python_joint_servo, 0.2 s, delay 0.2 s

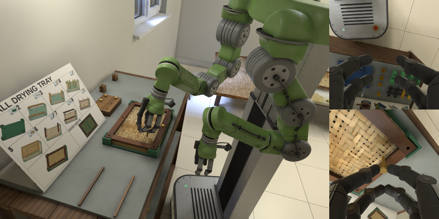R joints -45 -11 70 65 124 134 54, 435 125 118, 28 14 -95, -48 88 -1, 9, tips 18 -13 146, 18 12 147, -18 6 146, -18 -5 146. L joints -4 -46 12 146 123 144 32, 192 191 -10, 0 0 -100, 7 100 0, 35, tips 19 25 146, 18 -25 147, -18 -25 147, -18 25 147. Torso joints 674. Base. Camera 410 785 665, -6 -83 -56, -100 0 10
right.servo_j([-0.785, -0.199, 1.222, 1.131, 2.172, 2.347, 0.937])
right.gripper.move(0.009)
right.move_thumb(0.018, -0.013, 0.146)
right.move_index(0.018, 0.012, 0.147)
right.move_middle(-0.018, 0.006, 0.146)
right.move_ring(-0.018, -0.005, 0.146)
left.servo_j([-0.064, -0.808, 0.209, 2.541, 2.142, 2.520, 0.562])
left.gripper.move(0.035)
left.move_thumb(0.019, 0.025, 0.146)
left.move_index(0.018, -0.025, 0.147)
left.move_middle(-0.018, -0.025, 0.147)
left.move_ring(-0.018, 0.025, 0.147)
torso.move(0.674)
base.move(0.000, 0.000, 0.000)

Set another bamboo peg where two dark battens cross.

right.servo_j([-0.895, -0.165, 1.164, 1.135, 2.170, 2.325, 1.038])
right.gripper.move(0.000)
right.move_thumb(0.018, -0.006, 0.144)
right.move_index(0.018, 0.001, 0.143)
right.move_middle(-0.018, -0.001, 0.142)
right.move_ring(-0.018, 0.002, 0.142)
left.servo_j([-0.064, -0.808, 0.208, 2.541, 2.143, 2.519, 0.564])
left.move_middle(-0.018, -0.026, 0.147)
left.move_ring(-0.018, 0.025, 0.146)
